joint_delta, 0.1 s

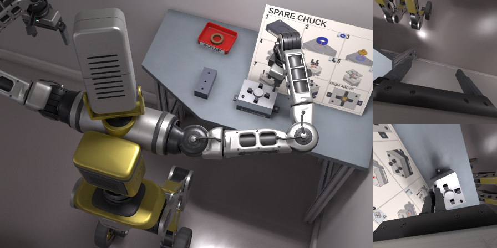R joints 106 76 -89 100 -83 106 130, 397 -403 132, 0 0 -100, -97 25 0, 5. L joints 14 115 16 118 127 -103 33, 278 352 234, 0 0 -100, 0 100 0, 110. Torso joints 302. Base. Camera -487 -399 1408, 44 17 -88, 31 -95 -2

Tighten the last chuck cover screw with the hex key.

R497507507512498497656496 L501500500500500500500500 B500500500
